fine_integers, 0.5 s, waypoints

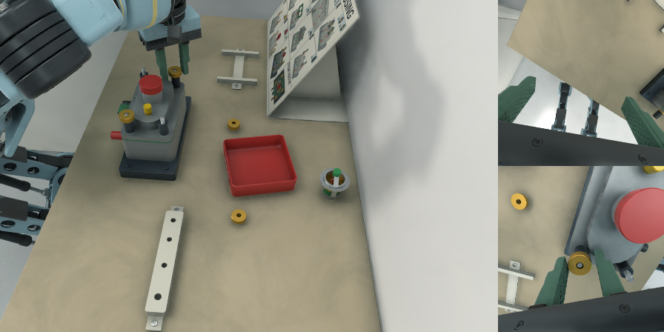R 462 -208 129, 1 0 -100, -99 -16 -1, 34. L 471 82 234, 0 0 -100, 0 -100 0, 110. Base. Camera 338 -941 661, 26 61 -75, 94 -33 5
46155,-20837,12925,-23878,20352,-179,3418,47125,8166,23354,31408,7,15,11000,0,0,0

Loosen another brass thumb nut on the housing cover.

46203,-20902,12897,-30316,8243,-189,18,47120,8184,23351,31407,8,15,11000,60,34,2
